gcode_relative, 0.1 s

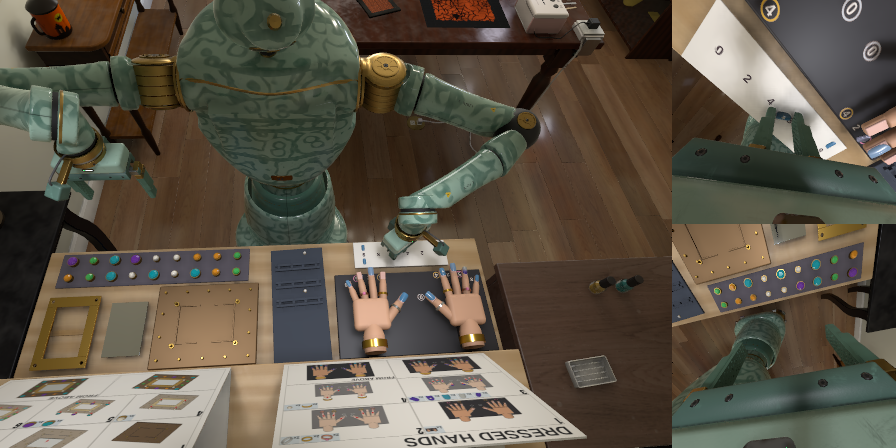R 358 -294 1032, -2 1 -100, 1 -100 -1, 110. L 398 298 802, 0 0 -100, 58 -81 0, 24. Base. Camera 784 75 1682, -47 7 -88, 5 100 5

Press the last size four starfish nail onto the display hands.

T2 G91 G1 X-0.4 Y0.0 Z0.0 A0.0 B0.0 C0.0 S21.1
